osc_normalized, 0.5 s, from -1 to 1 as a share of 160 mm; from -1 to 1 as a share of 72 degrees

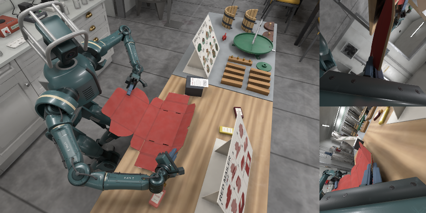R 602 -259 844, 31 89 -33, 58 -45 -68, 4. L 295 70 874, -7 -99 -9, 43 -12 90, 3. Base. Camera 585 -725 1706, -8 65 -75, 99 13 0

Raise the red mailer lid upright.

[-0.037, 0.004, -0.037, -0.006, -0.311, 0.110, 0.89, 0.307, -0.091, 0.358, 0.057, 0.283, 0.007, 1.00, 0.000, 0.000, 0.000]
